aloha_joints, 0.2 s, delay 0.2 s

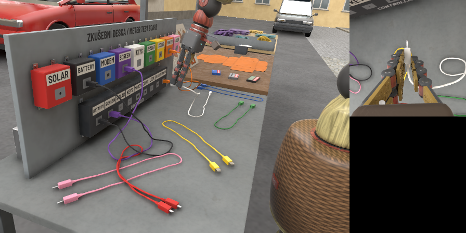R joints 23 -1 32 98 18 39 -10, 568 -166 156, 28 9 -96, -40 -89 -20, 11. Torso joints 107. Base. Camera 539 814 435, 3 -92 -39, -99 -7 8
[0.396, -0.017, 0.565, 1.702, 0.310, 0.683, -0.176, 0.09, 0.107, 0.000, 0.000, 0.000]

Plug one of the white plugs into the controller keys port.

[0.318, 0.184, 0.543, 1.502, 0.377, 0.729, -0.268, 0.07, 0.107, 0.000, 0.000, 0.000]
